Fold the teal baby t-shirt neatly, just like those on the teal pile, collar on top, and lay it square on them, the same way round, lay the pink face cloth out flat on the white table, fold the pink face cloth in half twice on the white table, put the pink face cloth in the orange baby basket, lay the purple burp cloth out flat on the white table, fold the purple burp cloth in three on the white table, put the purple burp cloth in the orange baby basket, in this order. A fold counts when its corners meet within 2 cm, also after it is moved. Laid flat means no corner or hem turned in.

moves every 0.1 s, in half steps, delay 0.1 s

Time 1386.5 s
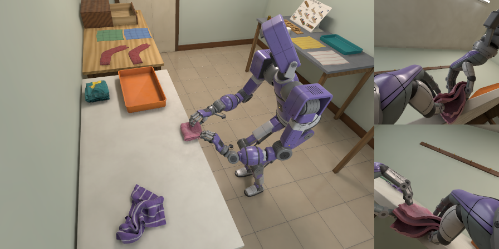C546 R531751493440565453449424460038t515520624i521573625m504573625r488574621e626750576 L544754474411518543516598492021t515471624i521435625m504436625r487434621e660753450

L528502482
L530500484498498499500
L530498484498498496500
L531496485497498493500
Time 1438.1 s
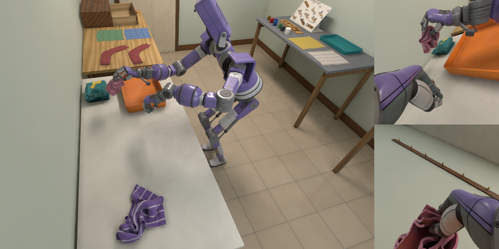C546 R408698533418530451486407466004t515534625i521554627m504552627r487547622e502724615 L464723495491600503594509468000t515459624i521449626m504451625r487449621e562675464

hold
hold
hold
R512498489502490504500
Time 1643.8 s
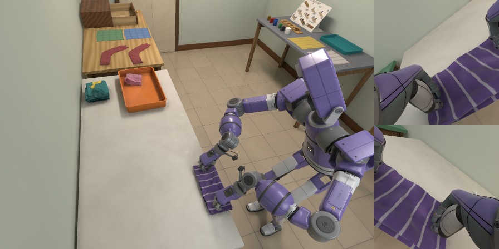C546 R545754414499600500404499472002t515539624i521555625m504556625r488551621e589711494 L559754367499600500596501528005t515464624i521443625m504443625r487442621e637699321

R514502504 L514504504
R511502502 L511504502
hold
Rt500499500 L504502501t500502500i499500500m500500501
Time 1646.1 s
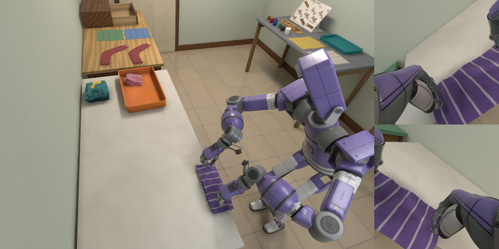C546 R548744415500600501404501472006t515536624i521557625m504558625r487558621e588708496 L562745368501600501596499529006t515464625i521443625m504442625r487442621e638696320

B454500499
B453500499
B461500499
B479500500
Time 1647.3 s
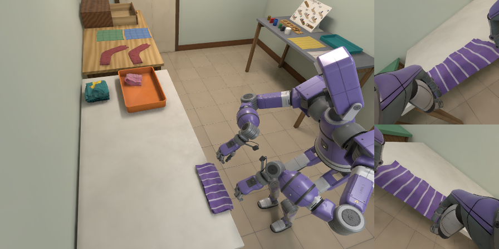C546 R569744422500600501404500472006t515536624i521557625m504558625r487558621e609708502 L583744375500600500596499528006t515464625i521443625m504442625r487442621e659696326

R502500501497500508500t500490500i500510500m500510500r500509500 L502500501497500508500t500509500i500492500m500492500r500492500
R503502502497500512500t500485500i500515500m500514500r500515500 L504500501497500512500t500514500i500487500m500487500r500491500
R505502503496500517500t500482500i500517500m500517500r500517500 L506502502495500516500t500517500i500483500m501487500r500487500
R508504503494500520500t500482500i500518500m500516500r500512501 L506504502493500522500t500518500i500482500m501485500r500485500
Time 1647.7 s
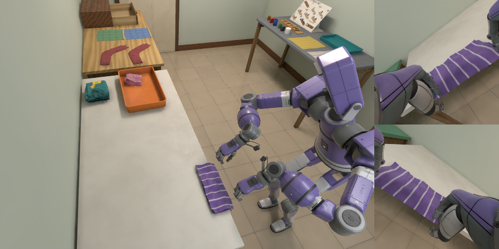C546 R570744422495600499404495472024t515528624i521566625m504567625r487566621e610709503 L584744375495600499596505528021t515471625i521435625m504435625r487435621e660697325

R506504502492500523500t500482500i500518500m500518500r500517500 L506504502492500523500t500518500i500482500m500484500r500480500
R506504502493500526500t500482500i500518500m500518500r500517500 L506504502494500524500t500518499i500483500m500482500r500483501
R507506504494500524500t501484501i500517500m500518500r500520500 L506504502494500524500t500518500i500483500m500480500r500480500
R508506503494500524500t501483499i500516499m500517500r500518500 L506506502491500525500t501517499i500486500m500480500r500482500
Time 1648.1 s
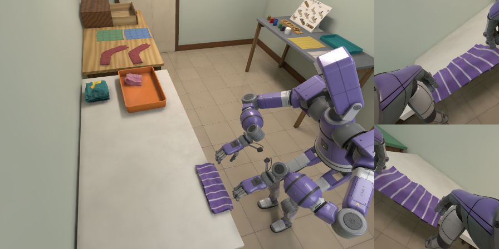C546 R570745423479598494406478473068t515506624i521589626m504589625r487587622e613712507 L584745375479598494594521528064t515493625i521413625m504415626r487414622e664700324

R505508503494500524500t500488498m500512500 L506508502491500525500t500513498i500490499m500485499r500488499
R506508502491498525500r500507499 L505508503494500524500i500494499r500492499e514518500
R506510502491498525500 L506508502494500524500i500496499m500497500r500495500e514518500
R506508502493500526500t500499500 L505508503493500526500e513520502
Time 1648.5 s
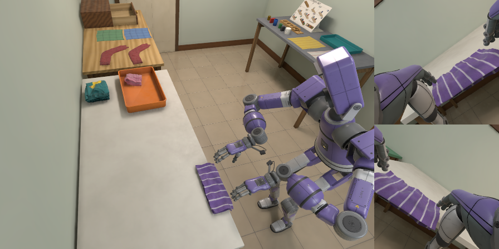C546 R571746423462592489412461474096t515489623i521605624m504606625r487605622e617716511 L585746375462592489588539526096t515511623i521397625m504395625r487397622e667705324

R503510502494502524500 L506510502493500526500t500501500i500499500
R503510502494500524500e516516508 L503510502494500524500
R503512502494500524500e516516508 L504510501494500524500
R503510502491500525500e517518506 L503510502491500525500
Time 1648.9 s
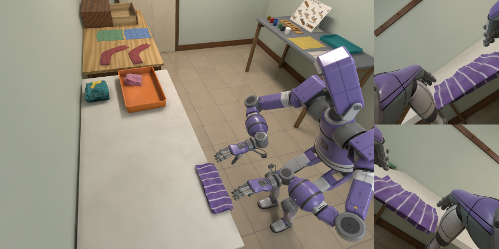C546 R571747423446583485420444476096t515488623i521605624m504606625r487607621e621720513 L585747376446583484580556524096t515513623i521394624m504394626r487393622e670709325

R504510501492500523500 L502510501491500525500
R502512501494500524500 L502514501494500524500
R502514501494500524500 L502514501494500524500
R502518501493500526500 L503518502494500524500
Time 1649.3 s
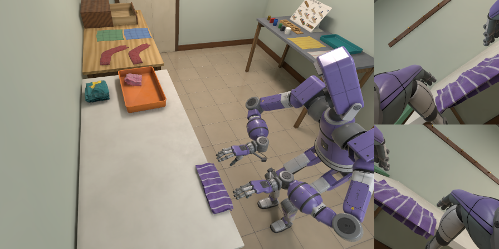C546 R571749423433571480432430480096t515488623i521605624m504606625r487607621e625724513 L585749376432571480568570520096t515513623i521394624m504394626r487393622e672715327

R502518501493500526500 L503518502493500526500
R502518501493500526500 L502518501493500526500e499522516
R502520501492500523500 L502518501491500525500
R502520501492500523500 L502520501492500523500
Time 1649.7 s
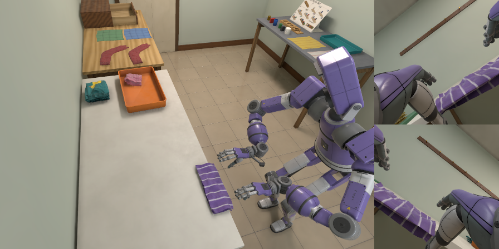C546 R571752423421556477446417484096t515488623i521605624m504606625r487607621e629729512 L586752376421556477554583516096t515513623i521394624m504394626r487393622e673720330

R502518501494500524500e506514483 L503520499494500524500
R503518499493500526500 L502518501494500524500
R502516501493500526500 L500518500494500524500
R500518500494500524500 L498518499494500524500
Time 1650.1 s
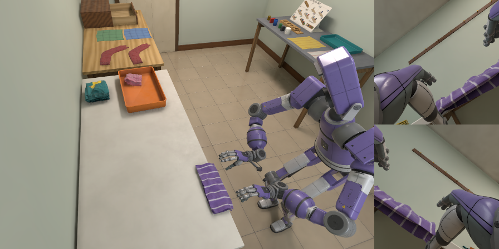C546 R571755423412540474461408489096t515488623i521605624m504606625r487607621e631732509 L586755376412540474539592511096t515513623i521394624m504394626r487393622e673725334

R496516499494500524500 L497516498493500526500
R488514497492500523500 L488512497492500523500
R482514495492500523500 L482512495492500523500
R478510493493500522500 L477510495493500522500
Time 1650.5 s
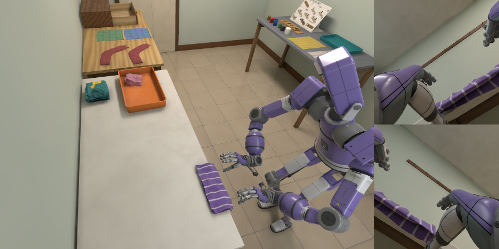C546 R570758423407522472479403494096t515488623i521605624m504606625r487607621e632736503 L584758376406522473521598506096t515513623i521394624m504394626r487393622e672730340

R478508493494500520500 L480510494494500520500
R482506495496500514500 L483506494497500515500
R486504496498500511500 L486504496498500511500
R494502498 L494502498
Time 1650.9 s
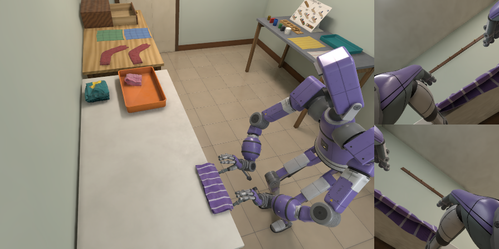C546 R566759422405508471493400498096t515488623i521605624m504606625r487607621e632738495 L580759374404507472507600502096t515513623i521394624m504394626r487393622e668733347

hold
hold
hold
hold
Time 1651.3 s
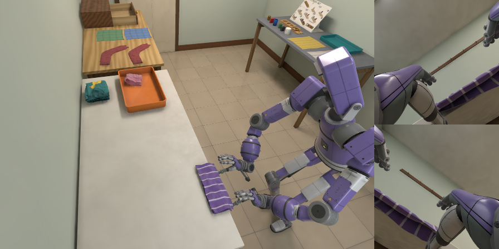C546 R565759422404505471495400498096t515488623i521605624m504606625r487607621e632739493 L579759374404505472505600501096t515513623i521394624m504394626r487393622e667734348

hold
L498500499
hold
L497500501
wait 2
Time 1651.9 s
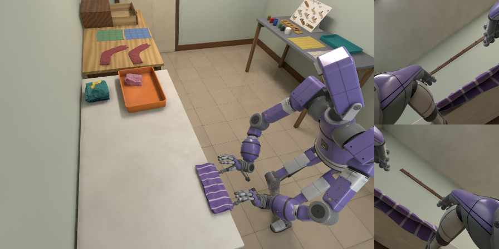C546 R565759422404505471495400498096t515488623i521605624m504606625r487607621e632739493 L579759374404505472505600501096t515513623i521394624m504394626r487393622e667734348

hold
R496500499 L498500499
R494500498 L495502497
R489500498 L491500496500498500500
R488500497 L488500497
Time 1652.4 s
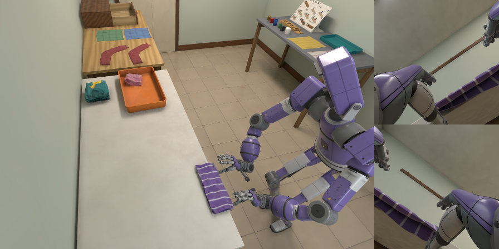C546 R564759421404505471495400498096t515488623i521605624m504606625r487607621e631738493 L578759374404505472505600501096t515513623i521394624m504394626r487393622e667734349

R485500497500502500500 L486500496e487494506
R483500496 L486500496
R482500495 L484500495
R483498494 L483500496
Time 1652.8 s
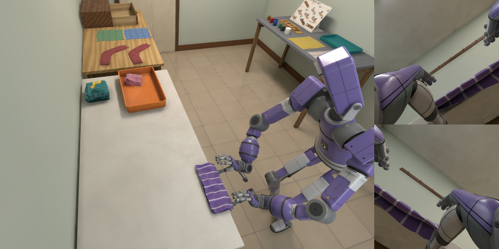C546 R561759421404505472495400498096t515488623i521605624m504606625r487607621e631738491 L575759373404505471505600501096t515513623i521394624m504394626r487393622e665733350

R483498494 L482498495
R482500495 L483498494
R483500496 L484500495
R484500495 L483500496
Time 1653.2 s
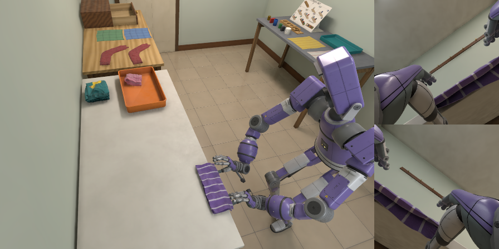C546 R557759420404505472495400498096t515488623i521605624m504606625r487607621e629738488 L572759372404505471505600501096t515513623i521394624m504394626r487393622e663733351

R482498495 L482498495
R480498494 L480498494
R480496494 L480498494
R483496494 L483496496
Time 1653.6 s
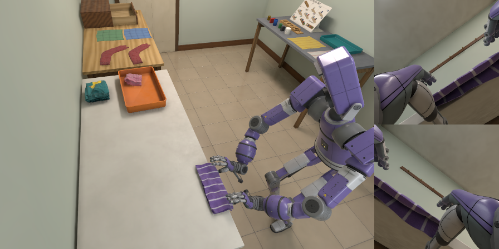C546 R554759418404505472495400498096t515488623i521605624m504606625r487607621e628737486 L568759371404505471505600501096t515513623i521394624m504394626r487393622e661733353

R489494498 L491492496
R496492499 L497488498
R500490500 L500484500
R502488501 L502482501
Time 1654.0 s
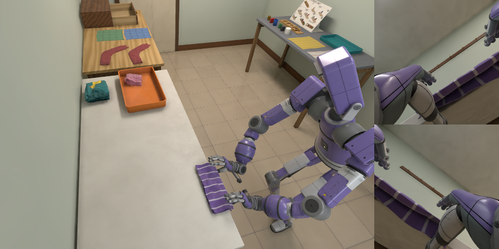C546 R552757418404505472495400498096t515488623i521605624m504606625r487607621e627737485 L566757370404505471505600502096t515513623i521394624m504394626r487393622e660732353

R506486502 L504482501
R511486502 L509486501
R512488503 L512486503
R512488503e495494516 L512486503
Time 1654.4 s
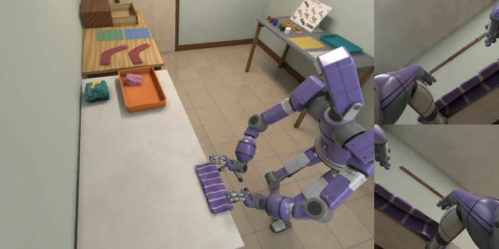C546 R553755418404506472495400498096t515488623i521605624m504606625r487607621e627736488 L567754370404505471505600502096t515513623i521394624m504394626r487393622e661730350

R509488504 L509488504
R507488504 L508492503
R504490501 L504494501
R504494501 L503496499
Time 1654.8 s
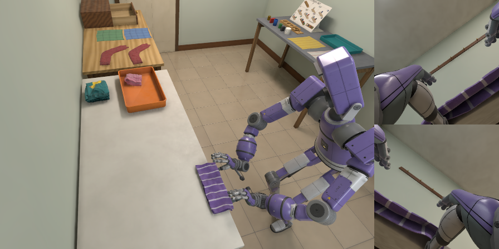C546 R555752419404506472495400498096t515488623i521605624m504606625r487607621e626735491 L569752371404505471505600501096t515513623i521394624m504394626r487393622e662730347

R502496501 L502496501
hold
hold
hold
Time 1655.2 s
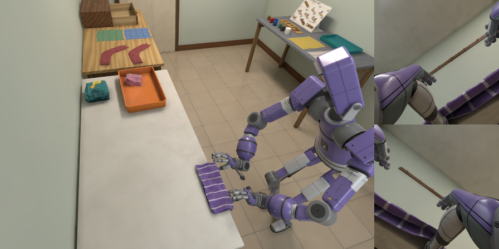C546 R555752419404505472495400498096t515488623i521605624m504606625r487607621e626735492 L570751371404505471505600502096t515513623i521394624m504394626r487393622e663729347

hold
hold
R499500497
hold
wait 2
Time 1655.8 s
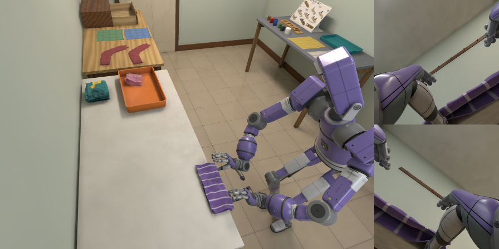C546 R555752419404505472495400498096t515488623i521605624m504606625r487607621e626735491 L570751371404505471505600501096t515513623i521394624m504394626r487393622e663729347

hold
Rt500505501i500495501m500494500r500494500 Lt500495502i500505501m500506500r500506500
Rt500511501i500490501m500489500r500488500 Lt500489502i500511501m500511500r500512500
Rt500511501i500486501m500488500r500488500 Lt500489502i500512501m500511500
Rt500512500i500488500m500488500r500488500 Lt500489500i500511500m500511500r500511500
Rt500512500i500489500m500488500r500487500 Lt500490500i500511500m500512500r500511500
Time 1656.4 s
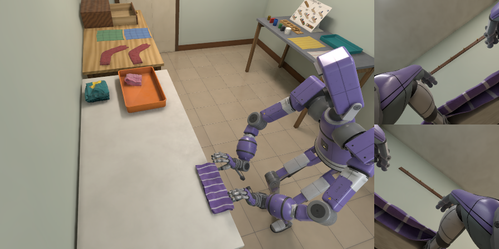C546 R555752419404505472495400498083t515497624i521595626m504596625r487596621e626735491 L570751371404505471505600502084t515503625i521405626m504403626r487403622e663729347

Rt500512500i500489500m500488500r500488500 Lt500491500i500511500m500512500r500511500
Rt500512500i500490500m500488500r500490500 Lt500490500i500511500m500512500r500511500
Rt500509500i500497500m500498500r500496500 Lt500491500i500504500m500505500r500505500
Rt499500500i500499500m500499500 Lt500497500r500505500
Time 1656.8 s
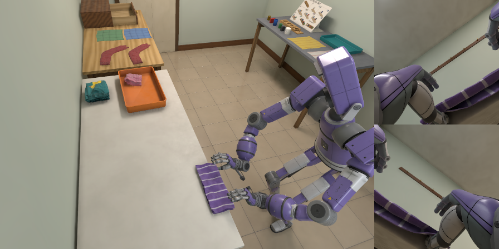C546 R555752419404505472495400498055t515511624i521581626m504582625r487582621e626735491 L570751371404505471505600502059t515492625i521419626m504418626r487416622e663729347

Rt500499500i500499500m500499500r500498500 Lt500495499i500506499m500504499r500508500
Rt501510499i499492499m500494499r500494500 Lt500500499i500502500m500503500r500502500
Rt500502500i500498500m500498500r500498500 Lm500501500r500501500
Rt500506500i500496500m500498500r500496500 Lt501490499i500506500m500504500r500504500
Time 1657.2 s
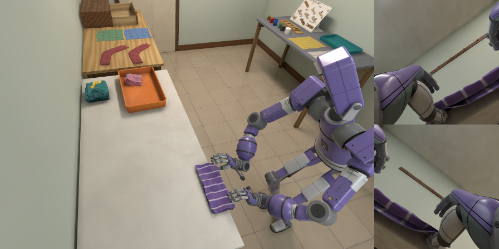C546 R555752419404505472495400498048t515515624i521578625m504579625r487578621e626735491 L570751371404505471505600502047t515485624i521424625m504422625r487424622e663729347

Rt500496500i500503500m500501500r500502500 Lt500498500i500499500m500499500r500499500
Li500499500m500499500
Rt500497500 L500502500m500498500
hold
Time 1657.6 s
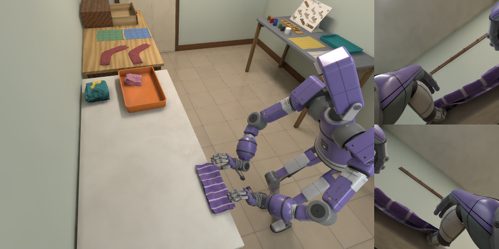C546 R555752419404505472495400498045t515517624i521577625m504578625r487577621e626735491 L570751371404505471505600502044t515483624i521424625m504423625r487423622e663729347

R502498501
hold
hold
L502502501
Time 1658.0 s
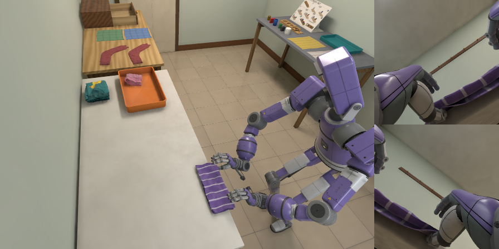C546 R556751419404505472495400498047t515516624i521578625m504578625r487578621e626735492 L570751371404505471505600501047t515484624i521423626m504422625r487422622e663729347

R502502501497500501500
hold
hold
hold
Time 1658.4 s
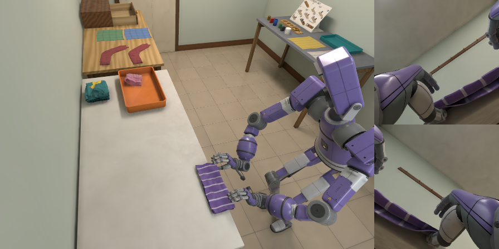C546 R556752419404505472495400499047t515516624i521578625m504578625r487578621e627735491 L570751371404505471505600502047t515484624i521423626m504422625r487422622e663730347

hold
hold
R502498501 L500502500
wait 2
L502500501
hold
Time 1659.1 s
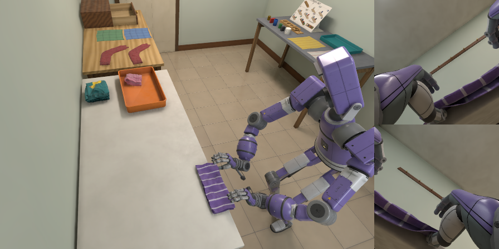C546 R556751419404505472495400499047t515516624i521578625m504578625r487578621e627735492 L570752371404505471505600501047t515484624i521423626m504422625r487422622e663730347

hold
hold
R500500500502498497500t500505500i500495500m500496500r500495500 L500500500501500498500t500495500i500505500m500505500r500506500
R498500499502498494500 L497498501501500496500
R497498501502500489500t500505500m500496500r500495500 L497498501502500494500t500495500i500506500m500505500r500506500
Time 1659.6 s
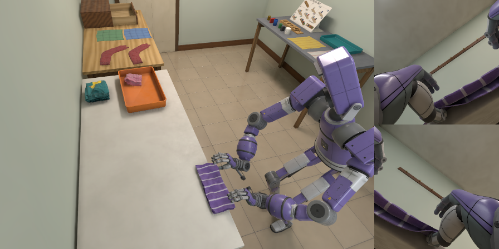C546 R556751419404506472494400499045t515517624i521577625m504577625r487577621e627735492 L570752371404506471505600502045t515484624i521424626m504423625r487423622e663730347

R498496499503500485500t500504500i500495500m500496500r500495500 L498498499503500492500t500496500i500506500m500505500r500506500
R497496501504500479500t500504500m500496500r500495500 L498498499503500488500t500497500i500506500m500505500r500506500
R497496498505500477500t500504500i500496500m500496500r500495500 L497496498504500486500t500497500i500506500m500505500r500506500e501484479
R496496499505500477500t500504500i500496500m500496500r500495500 L497496498504500486500t500496500i500506500m500505500r500506500
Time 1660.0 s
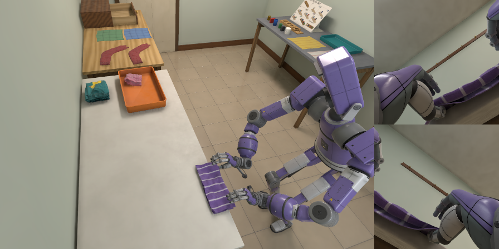C546 R555751419405516472484401497034t515522624i521570625m504572625r487570622e626734496 L570752371405512472511599503032t515478624i521432626m504430625r487431622e664728345

R497496498507500478500t500504500i500496500m500496500r500495500 L498496499504500486500i500506500m500505500r500506500
R497496501507500478500t500504500i500496500m500496500r500495500 L497496501503500488500t500496500i500506500m500505500r500506500
R497496498509498479500t499504500i500496500m500496500r500495500 L496496499503500488500t500496500i500506500m500505500r500506499
R496496499509498479500t499505500i500496500m500496500r500495500 L497498498503502488500t500496500i500506500m500505500r500506499
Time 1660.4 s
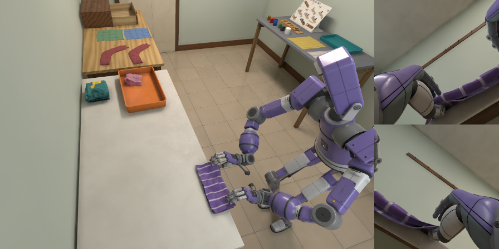C546 R555751419409533473468406492024t516527624i521566625m504567625r487564622e626732501 L569751371407522472521598506022t515474624i521439626m504436625r487439622e664726341

R497496498508500484500t500505500i500495500m500496500r500495500 L498498499502502489500t500496500i500506500m500505500r500506500
R498498499506500487500t500505500i500495500m500496500r500495500e492488509 L500498500503500492500t500495500i500506500m500505500r500505500
R501498498504498491500t500505500i500495500m500496501r500495500 L498498499502500494500t500495500i500507499m500505500r500505500
Rt500505500i500495500m500496501r500495500 Lt500495500i500507499m500505500r500506500
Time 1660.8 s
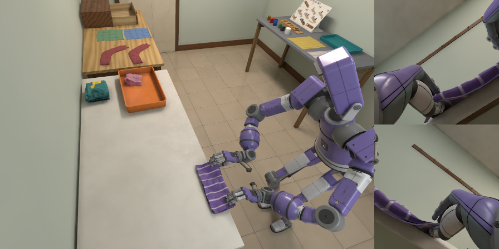C546 R554751418414545475457411487014t515532625i521560625m504562625r487558622e625729504 L569751371408530473528596508010t515470624i521446626m504442626r487446622e665724339

R500500500t500505500i500495500m500495500r500495500 Lt499495500m500506500r500505500
Rt500505500i500495500m500494500r500495500 Lt499495500i500503499m500506500r500504500
Rt500505500i500495500m500494500r500495500 Lt500493499m500506499
Rt500505500i500494500m500495500r500495500 Lt500496499m500501499
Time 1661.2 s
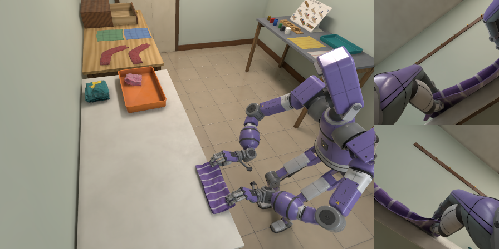C546 R555751418416547474455412486002t515538625i521554626m504556626r487552622e624728504 L568751371409531473530595508002t515467625i521451625m504449626r487452622e665724338

Rt500507499i500493498m500494499 Lt501483494i499509496m500504497
Rt500508499m500494499 Lt503471488i498516492m501508495
Rt500511497i500493498m500497499 Lt504463482i497521489m501511494
Rt502525491i499487495m501494497
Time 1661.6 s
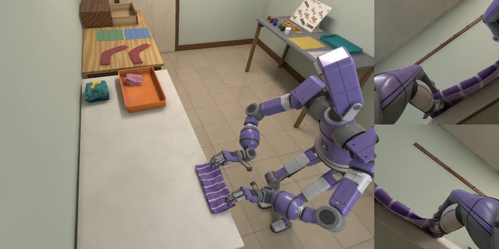C546 R555751418416547474455412486000t515537626i521551626m504551626r487547622e624729504 L568751371409531473530595508000t515466625i521452625m504450625r487453622e665724338

Rt504537483i497480491m501491495 Lt504465483
Rt505540480i496477489m501489494
hold
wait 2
R497496501501502498500 L499496502501500498500
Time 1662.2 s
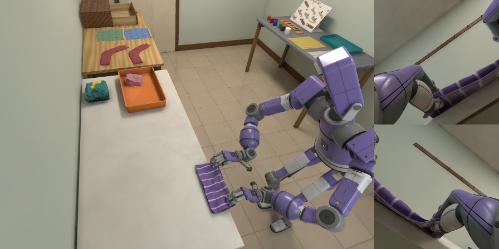C546 R555751418416547474455412486000t515539626i522550626m505550626r487547622e624729504 L568751371409531473530595508000t516464624i522450625m506451625r487453622e665724338

R496490499 L497490501502500497500
R494482498501502496500 L494482498503498492500
R491480499502500494500 L492480495503498488500
R489474498503500492500 L491474496504500486500
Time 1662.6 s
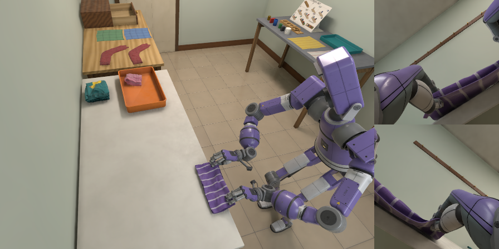C546 R554748418416549476453413486000t515539626i522550626m505550626r487547622e624728504 L568748371410535473533594510000t516464624i522450625m506451625r487453622e665723337

R488472497502500489500 L489472495504500486500
R486470496502500489500 L487470494505500484500e495472482
R483472496504500491500 L484472495505500484500e492470483
R483474496504500491500 L482472495505500484500
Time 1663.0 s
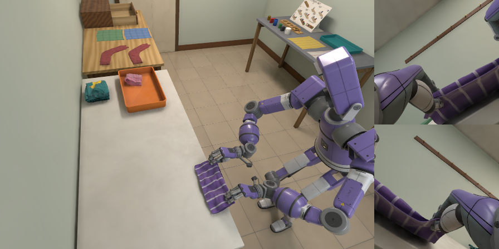C546 R551743418420555477447417484000t515539626i522550626m505550626r487547622e621725505 L565743370415545475543589513000t516464624i522450625m506451625r487453622e665718333

R482476495502502489500 L481474492505500484500
R479476496503500488500 L481474492504500483500
R477476495503500488500e479472496 L478476493504500483500
R476476494503500488500 L476476494505500484500
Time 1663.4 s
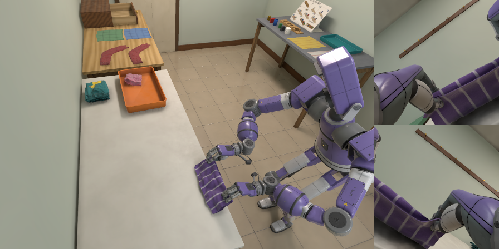C546 R547738417425562478441421482000t515539626i522550626m505550626r487547622e618721505 L561738369420556476553583516000t516464624i522450625m506451625r487453622e663713331

R476476494503500488500 L477476492505500484500
R478476493503500488500 L478476493505500484500
R480474494504500491500 L479474491505500484500
R480474494504500491500 L478472493505500484500
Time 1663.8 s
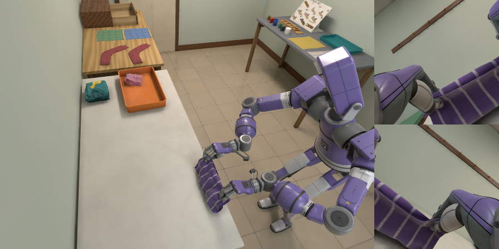C546 R542733415430569480434427481000t515539626i522550626m505550626r487547622e614716503 L557734367427565479562576519000t516464624i522450625m506451625r487453622e661708330

R482476495503500488500 L481474492504500486500
R482472495503500488500 L482472495504500486500e483466496
R482472495502500489500 L482472495504500486500
R482472495504500491500 L482470495503500488500
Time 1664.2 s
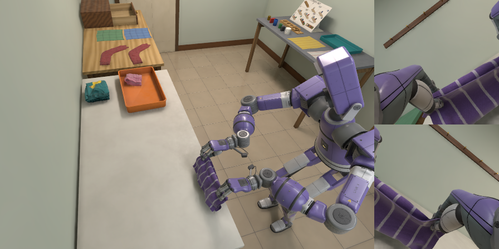C546 R539728414436574481429433479000t515539626i522551626m505550626r487547622e611711501 L553728366434573481570568522000t516464624i522450625m506451625r487453622e658702329

R483470496504500491500 L484470495503500488500
R485470497504500491500e484468492 L486470496502500489500
R488472497501500491500e485470493 L489472495502500489500
R489470498501500491500 L489470495502500489500
